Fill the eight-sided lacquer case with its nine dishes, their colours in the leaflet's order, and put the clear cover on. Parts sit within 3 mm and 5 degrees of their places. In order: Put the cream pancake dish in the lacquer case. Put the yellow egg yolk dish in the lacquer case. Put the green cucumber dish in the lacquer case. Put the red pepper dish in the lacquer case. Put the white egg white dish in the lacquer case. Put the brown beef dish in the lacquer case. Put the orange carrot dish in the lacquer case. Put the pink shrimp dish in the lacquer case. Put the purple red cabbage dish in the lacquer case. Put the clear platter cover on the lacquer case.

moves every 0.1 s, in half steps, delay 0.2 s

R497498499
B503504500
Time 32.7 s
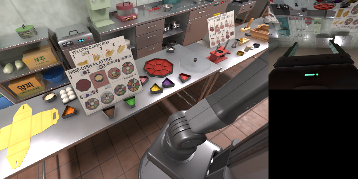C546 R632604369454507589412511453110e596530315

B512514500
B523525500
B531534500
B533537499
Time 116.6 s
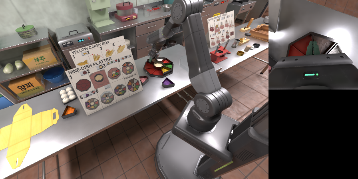C546 R526661489474594522563500578002e555543409

hold
hold
R501498497
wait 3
R501498497500500500518
hold
hold
R499498498
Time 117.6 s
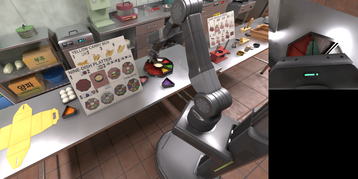C546 R526662489474594522563500578002e555543409

hold
hold
R501490497
R501476497
R502452495
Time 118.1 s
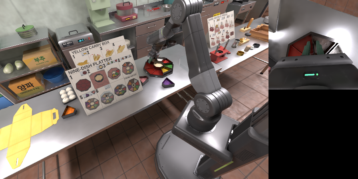C546 R526662489474594522563500578020e555543409

R502432490
R503412470500498500500
R505404446500496500500
R500406422499494498500
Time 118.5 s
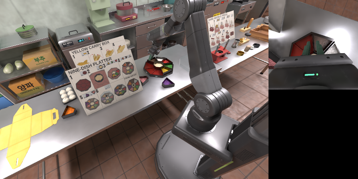C546 R527653488474594522563500578020e557539404

R492420406501490497500
R482434395500486496500
R472446389502484495500
R463458387503484492500
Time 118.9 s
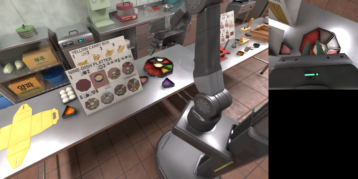C546 R526634474473594521559499580020e563527386

R455466386503482492500
R447472388503480492500
R442478390504480494500
R435484394503480496500
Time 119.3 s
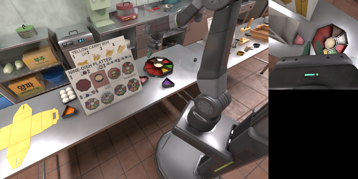C546 R519624450476595520549494587020e568520367

R429486397503480496500
R422490400504480498500
R418494404502480499500
R414496406499480503500
